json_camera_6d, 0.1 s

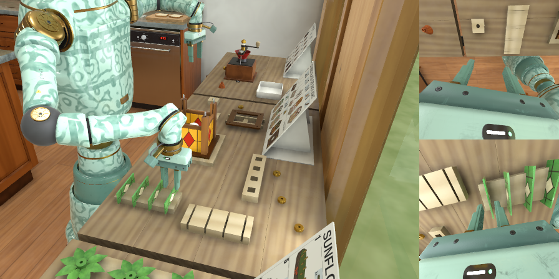R -112 129 928, -3 85 52, -96 -16 21, 25. L -66 -380 1470, -1 86 52, -49 45 -75, 64. Base. Camera 1468, 3 -86 -51
{"right": {"position": [-0.112, 0.129, 0.928], "rotation": [-0.261, 0.497, -0.828, -0.965, -0.165, 0.205], "gripper": 0.025}, "left": {"position": [-0.066, -0.380, 1.470], "rotation": [0.873, 0.259, -0.413, -0.487, 0.448, -0.750], "gripper": 0.064}, "base": [0.000, 0.000, 0.000]}

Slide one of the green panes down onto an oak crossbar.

{"right": {"position": [-0.112, 0.136, 0.931], "rotation": [-0.261, 0.495, -0.829, -0.965, -0.160, 0.209], "gripper": 0.025}, "left": {"position": [-0.065, -0.380, 1.470], "rotation": [0.873, 0.260, -0.413, -0.487, 0.448, -0.750], "gripper": 0.064}, "base": [0.000, 0.000, 0.000]}
